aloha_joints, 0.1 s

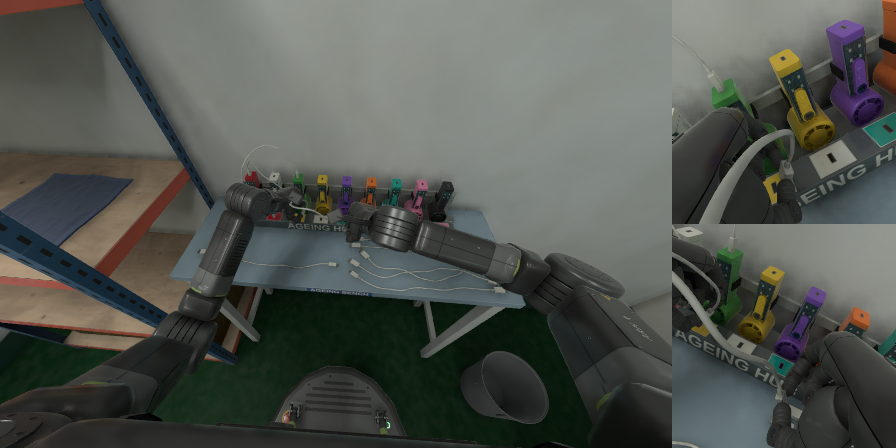R joints 61 30 -72 117 26 -76 84, 470 -5 110, 10 32 -94, 99 2 12, 1, tips 17 35 106, 18 57 108, 7 45 62, -10 42 56, -22 41 51. L joints 30 16 -17 101 26 -74 22, 558 134 75, 10 -30 -95, -99 9 -13, 4, tips 18 -34 106, 18 -60 108, 7 -45 62, -10 -43 56, -22 -42 51. Torso joints 292. Base. Camera 92 4 580, 65 4 -76, 5 -100 0
[0.522, 0.280, -0.289, 1.756, 0.461, -1.298, 0.378, 0.04, 0.018, -0.034, 0.106, 0.018, -0.060, 0.108, 0.007, -0.045, 0.062, -0.010, -0.043, 0.056, -0.022, -0.042, 0.051, 1.057, 0.532, -1.264, 2.038, 0.453, -1.332, 1.465, 0.02, 0.017, 0.035, 0.106, 0.018, 0.057, 0.108, 0.007, 0.045, 0.062, -0.010, 0.042, 0.056, -0.022, 0.041, 0.051, 0.292, 0.000, 0.000, 0.000]

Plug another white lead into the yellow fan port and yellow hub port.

[0.528, 0.270, -0.235, 1.665, 0.557, -1.215, 0.344, 0.00, 0.019, -0.046, 0.100, 0.021, -0.049, 0.101, 0.007, -0.045, 0.062, -0.010, -0.043, 0.055, -0.021, -0.041, 0.051, 1.042, 0.578, -1.226, 2.030, 0.484, -1.251, 1.526, 0.00, 0.018, 0.043, 0.102, 0.019, 0.049, 0.104, 0.007, 0.045, 0.062, -0.011, 0.042, 0.056, -0.021, 0.041, 0.051, 0.292, 0.000, 0.000, 0.000]
